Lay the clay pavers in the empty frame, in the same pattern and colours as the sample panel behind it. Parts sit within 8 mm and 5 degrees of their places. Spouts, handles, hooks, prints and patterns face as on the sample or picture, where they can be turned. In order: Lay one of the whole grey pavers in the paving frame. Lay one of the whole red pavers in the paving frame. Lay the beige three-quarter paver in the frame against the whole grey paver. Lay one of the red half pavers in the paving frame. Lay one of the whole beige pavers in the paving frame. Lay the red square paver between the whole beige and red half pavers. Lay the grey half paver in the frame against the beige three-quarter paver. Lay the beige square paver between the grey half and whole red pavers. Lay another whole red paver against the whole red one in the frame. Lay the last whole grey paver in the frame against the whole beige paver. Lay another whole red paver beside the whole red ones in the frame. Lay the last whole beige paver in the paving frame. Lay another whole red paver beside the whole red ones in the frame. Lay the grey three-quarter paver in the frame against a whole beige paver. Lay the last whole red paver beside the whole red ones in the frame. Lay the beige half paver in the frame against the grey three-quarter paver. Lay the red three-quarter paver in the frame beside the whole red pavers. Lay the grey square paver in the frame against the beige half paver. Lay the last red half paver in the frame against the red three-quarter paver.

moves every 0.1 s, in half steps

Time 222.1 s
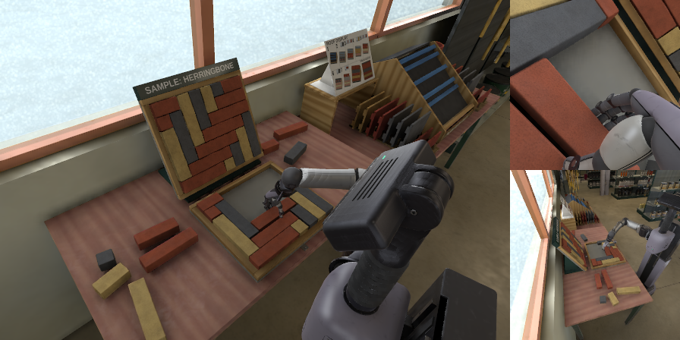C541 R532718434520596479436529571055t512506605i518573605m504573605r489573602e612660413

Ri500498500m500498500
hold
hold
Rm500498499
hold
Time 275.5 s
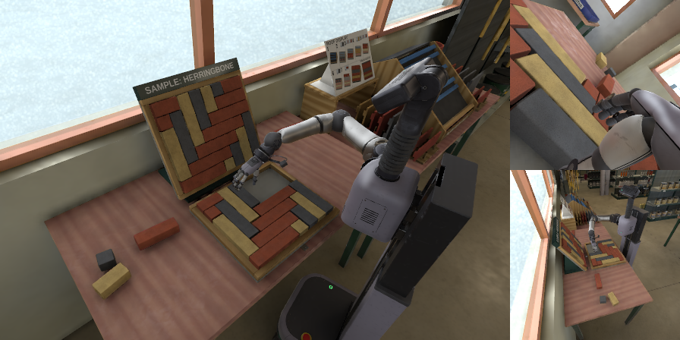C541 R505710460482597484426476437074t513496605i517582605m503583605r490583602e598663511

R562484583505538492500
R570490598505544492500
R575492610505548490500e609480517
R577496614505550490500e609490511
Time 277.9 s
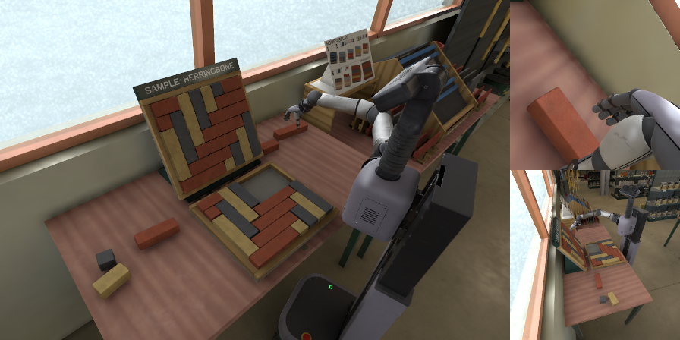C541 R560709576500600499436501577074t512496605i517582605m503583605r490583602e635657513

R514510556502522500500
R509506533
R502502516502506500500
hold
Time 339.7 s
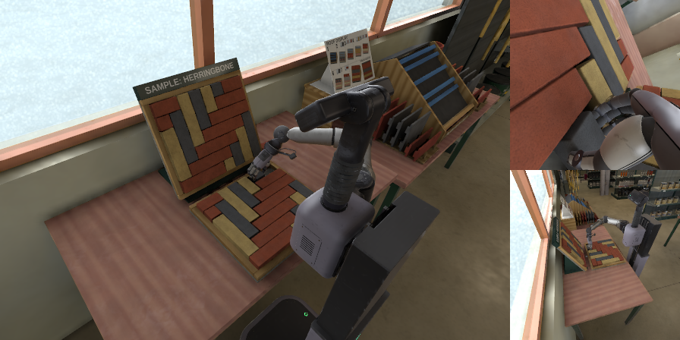C541 R518719486487598514429500430043t512512604i517568605m503568605r490565602e607664475

hold
hold
R500502498t501523495i501486498m501492499
Rt500508499i500495500m500497500r500499500
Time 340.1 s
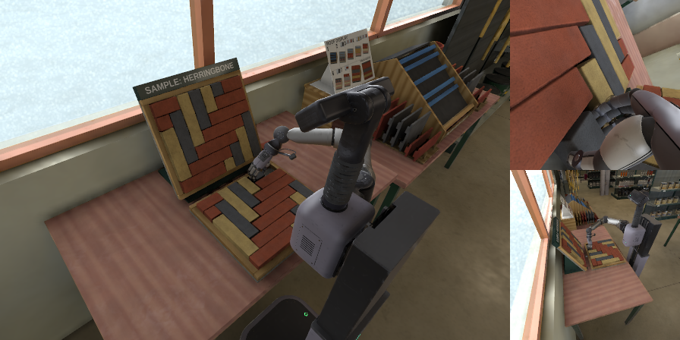C541 R518719486487598514429500430043t512512604i517568605m503568605r490565602e607664475

Rt500499500i500501500m500501500r500501500
Rt500498500i499502500m500502500r500503500
R498502498t500498500i500504500m500504500r500504500
R498500498498500500500t500497500i500505500m500505500r500505500
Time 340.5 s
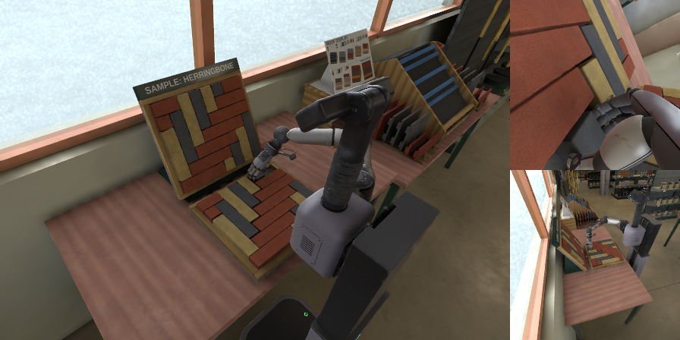C541 R518720486487598514429500430048t512509604i517570605m503570605r490567602e607665475

R498496502485500505500t500494500i500505500r500506500
R497492506469500509500t500496500i500501500m500501500r500504500
R495490510456500514500t500499500
R493490509452502513500i501499500
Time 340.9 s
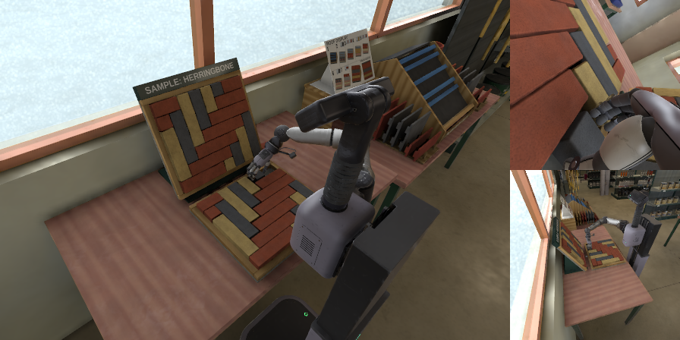C541 R517719486482598498429486431055t512505604i517573605m503573606r489572602e606666476

R486490503456502514500e478528504
R481492494465500510500
R479494488477500508500
R478496482t500501500
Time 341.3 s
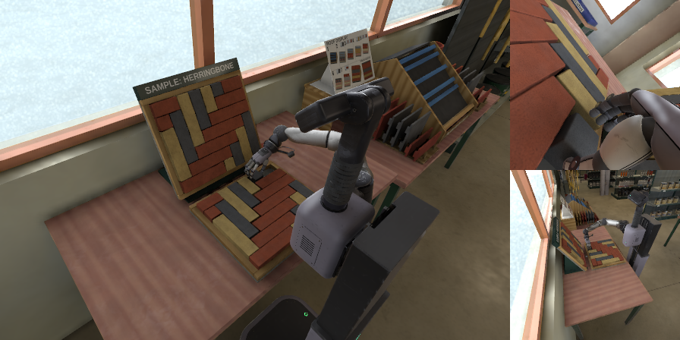C541 R514718486477595480430470435055t512505604i518573605m503572606r489573602e602670476

R482498482
R485498484t501502500
hold
hold
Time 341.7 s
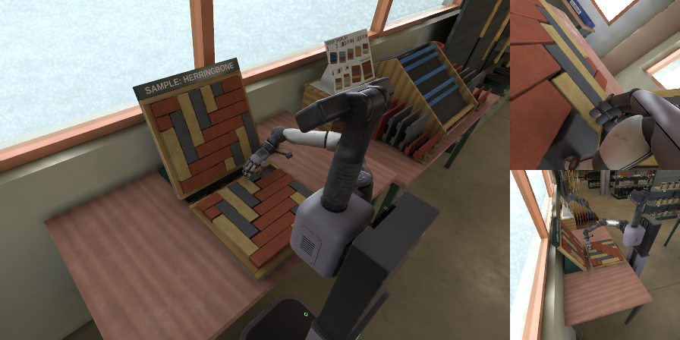C541 R512718484477595479430469436054t513506604i518573605m503572606r489573602e601670477

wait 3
R498500498t499500500
hold
hold
R502492502t500492500i500508500m500508500r500509500
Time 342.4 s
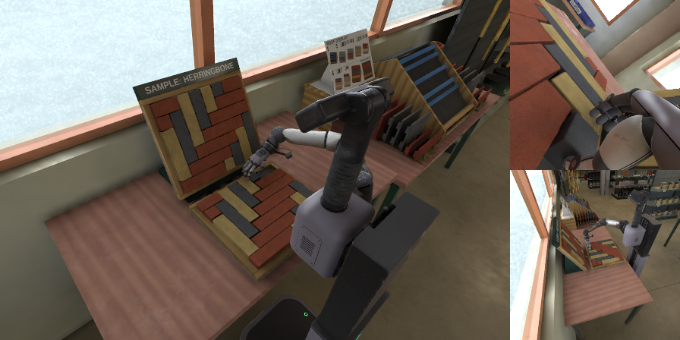C541 R512718483476595479430469436054t513506604i518573605m503572606r489573602e601670477

R506484505500500498500t500490500i500510500m500510500r500510500
R508468505505500494500
R508456505509502489500
R513454507511504489500
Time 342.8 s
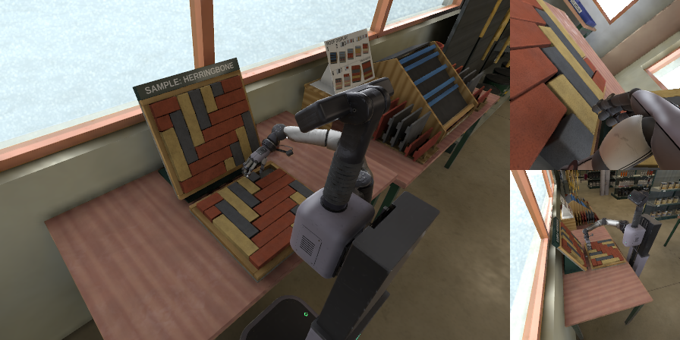C541 R513715485479596481429471436073t512496604i518582606m503582606r489582602e602668477

R521460514507510491500
R537470530505518492500
R552476543505528494500
R567482557505536492500
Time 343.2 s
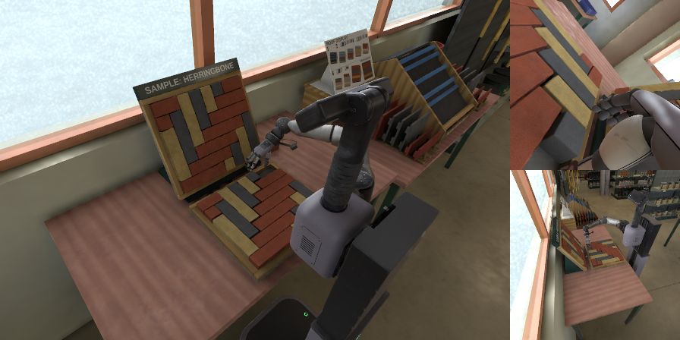C541 R517710488482597485424477439074t512496604i518583606m503582606r489582602e606665476

R574488566505544492500
R575492570505548490500
R573496574505550490500
R567498571505550490500
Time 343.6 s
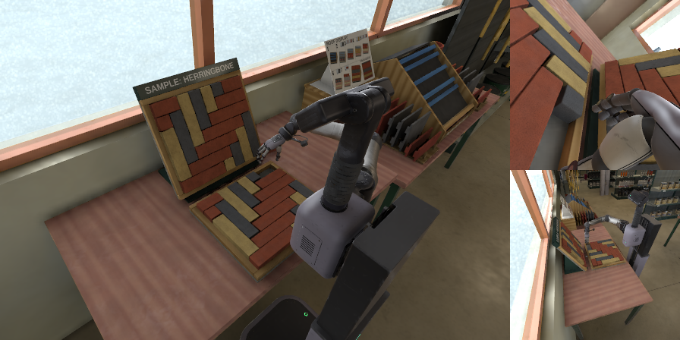C541 R529708500484598493410482460074t512496604i518583606m503582606r489582602e616662472

R559498570505550490500
R551498570503550488500
R545498567503550488500
R538498566501550488500
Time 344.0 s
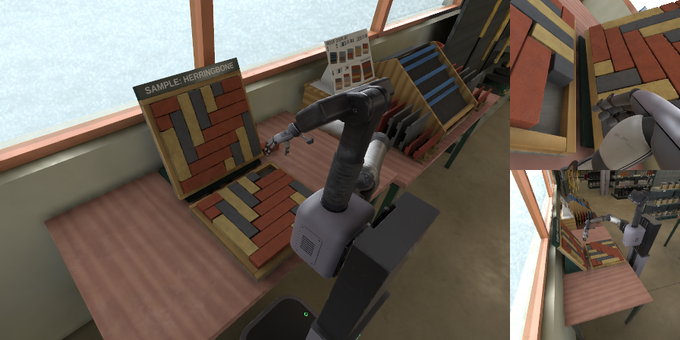C541 R538708509488599498402487483074t512496604i518583606m503582606r489582602e621661469

R532498564501548490500
R524498563501550490500
R518498562499550490500
R508498559499550488500
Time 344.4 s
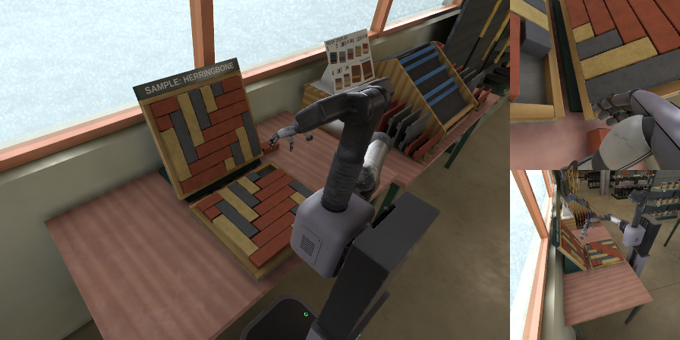C541 R543708521494600501401494513074t512496604i518583606m503582606r489582602e622661469

R502496557499550490500
R494498556499550492500
R488498555499550494500
R483498553500550496500
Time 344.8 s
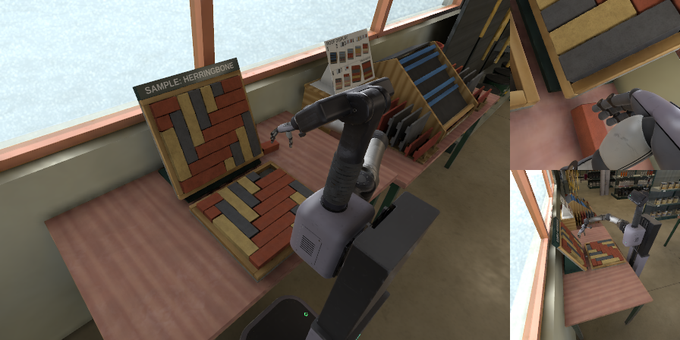C541 R544708529499600500407499536074t512496604i518583606m503582606r489582602e618660471

R475498552500550498500
R467498549502552500500
R461500546500552500500
R458506542500548500500
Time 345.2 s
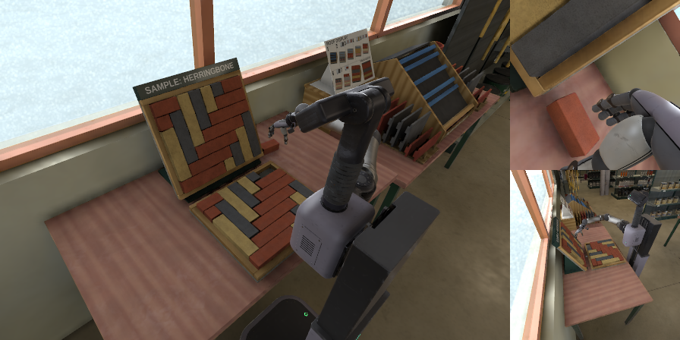C541 R539708538500600500422500562074t512496604i518583606m503582606r489582602e612658474

R456508538500544500500
R459510532502538500500
R463510524502530500500e458518514
R474510515502522500500e469520511
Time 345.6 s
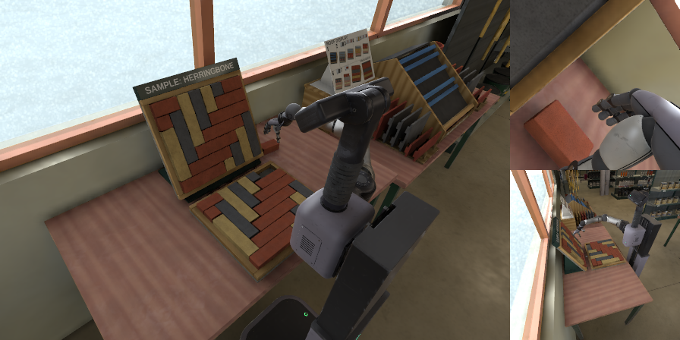C541 R533710544500600500437500578074t512496604i518583606m503582606r489582602e603658477

R483508508e481518504
Re490508503
hold
R498500498
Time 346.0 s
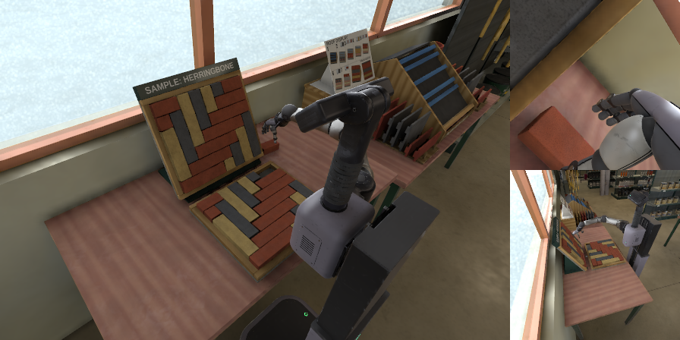C541 R531711545500600500441500581074t512496604i518583606m503582606r489582602e601660477

hold
hold
R500510496t500506500i500492500m500492500r500494500
R500522496i500490500m500490500
R500538498i500495500m500496500r500494500
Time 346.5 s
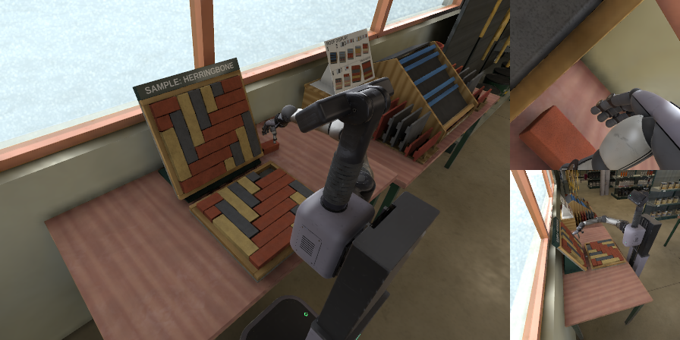C541 R531712545500600500441500581063t513500604i518576606m503576606r489578602e601661477

R500546498t500505500i500496500m500496500r500495500
R500548498i500499500m500499500
R500542498t501513500i500493500m500495499
R500532498t500505501i500499500m500499500
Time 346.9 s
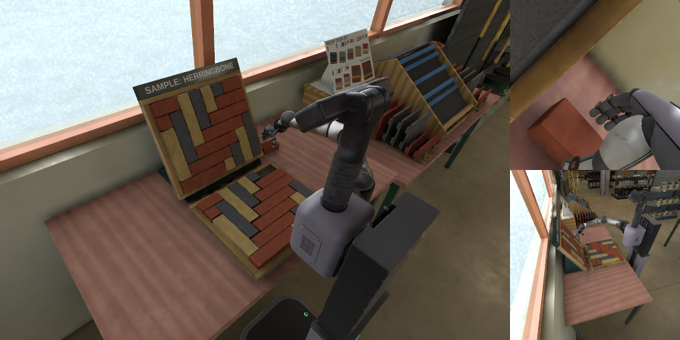C541 R531720545500600500441500581054t513506605i518572606m503573605r490573602e600663477

R500522498t501515499i500492499m500495499
Rt500496500i500502500m500501500
Rt500495499
R500502498t500493499i500503500
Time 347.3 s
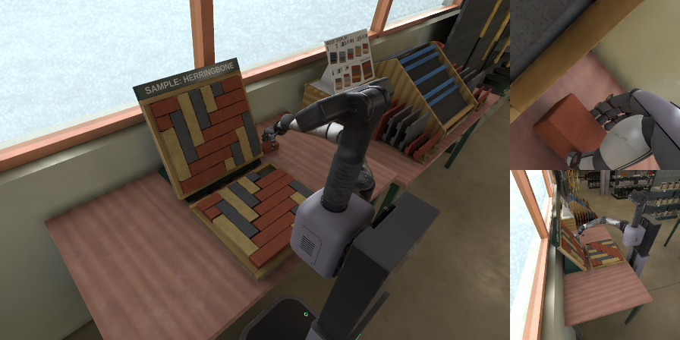C541 R531722545500600500441500581050t513509605i518571606m503572605r490573602e599664478

Rt500496500
Rt500499500
hold
Rt500505500i500496500m500496500r500495500
Rt500506500i500495500m500495500
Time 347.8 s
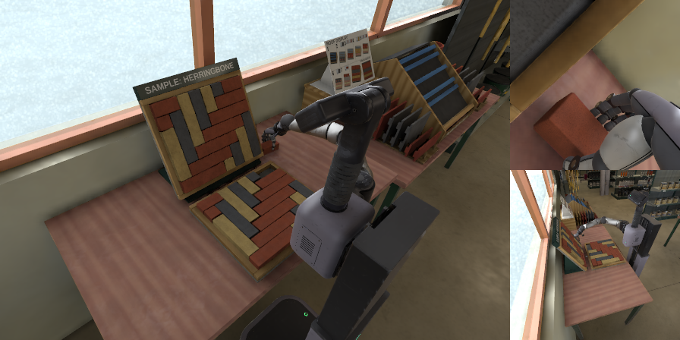C541 R531723545500600500441500581053t513506604i518572605m503572605r490572602e599664477

Rt500506500i500495500m500495500r500495500
Rt500505500i500495500m500501500r500495500
Ri500498500m500499500r500495500
Rt501516498i499492499m500495499r500498500
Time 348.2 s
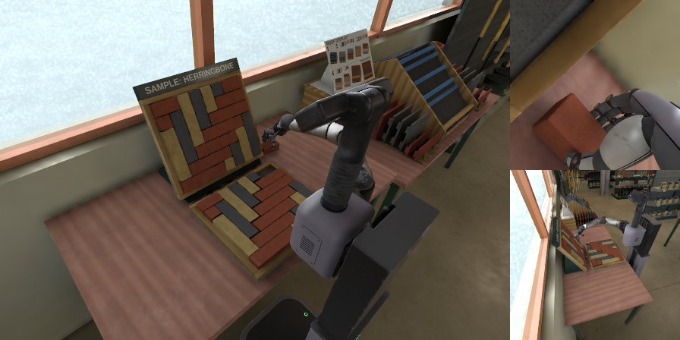C541 R531723545500600500441500581046t513510604i518568605m503569605r489567602e599664477

Rt502527495i499486498m500492499r500497500
Rt502531492i499483497m500492498r500496500
Rt502531492i500482497m500490498
R498494498t501530492i500481497
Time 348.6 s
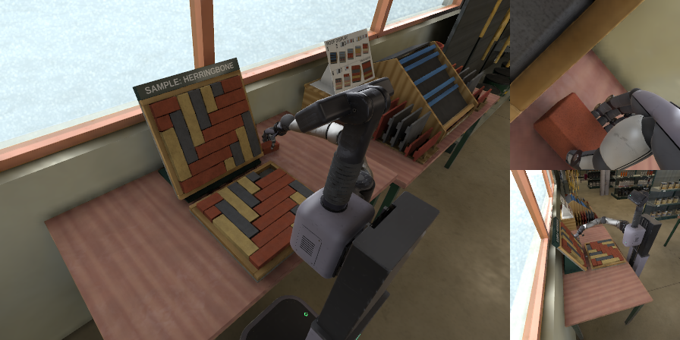C541 R531723545500600500441500581043t514512605i517568605m503568605r489567602e600664477

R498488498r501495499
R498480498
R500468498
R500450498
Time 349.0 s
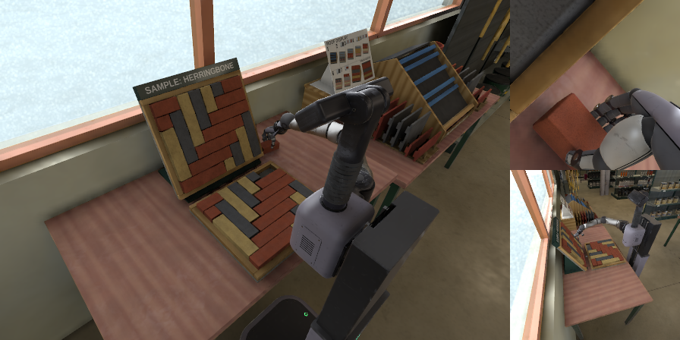C541 R531721546500600500441500581043t514512605i517567605m503567605r490567602e600663477

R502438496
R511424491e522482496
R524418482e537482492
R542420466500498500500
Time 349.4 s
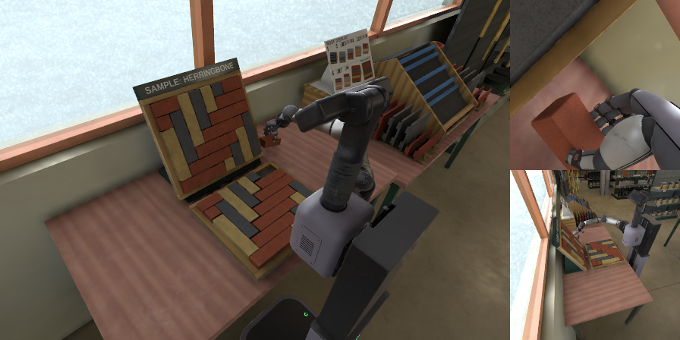C541 R532712545500600500441500581043t513512605i518567606m503567605r490564602e602660477

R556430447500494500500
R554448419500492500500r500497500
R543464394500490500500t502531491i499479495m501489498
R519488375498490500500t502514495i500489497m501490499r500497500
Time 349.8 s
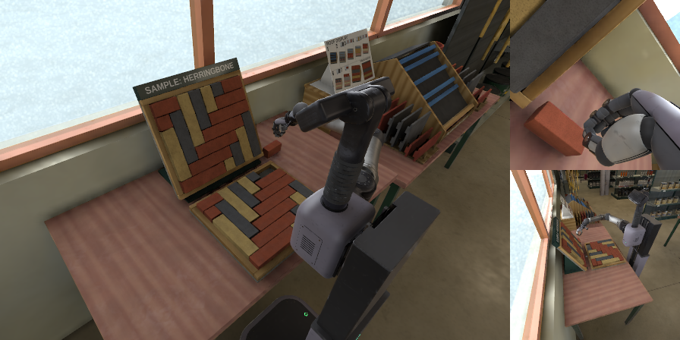C541 R541702532500600501438499579000t514541597i517549602m503557603r490560601e615658472

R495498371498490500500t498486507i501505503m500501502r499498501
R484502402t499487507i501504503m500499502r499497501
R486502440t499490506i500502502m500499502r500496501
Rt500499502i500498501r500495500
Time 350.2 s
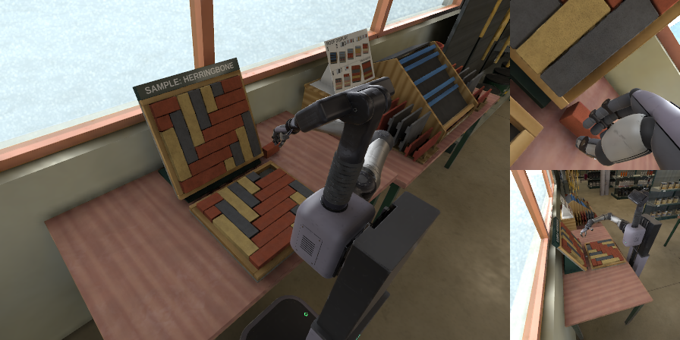C541 R539702519500600500435499576011t513530604i518552605m504555605r489558602e622658468

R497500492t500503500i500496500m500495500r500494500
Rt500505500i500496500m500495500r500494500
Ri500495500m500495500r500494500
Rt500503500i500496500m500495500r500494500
